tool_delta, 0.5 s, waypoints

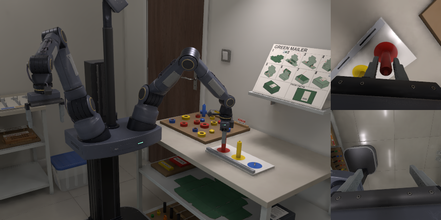R -456 428 1207, 0 100 0, -81 0 -59, 110. L 327 682 1662, -1 100 0, 24 0 97, 34. Base. Camera 754, 0 30 96, 100 -1 0

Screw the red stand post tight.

R500500500 L500500500500500511483 B500500500
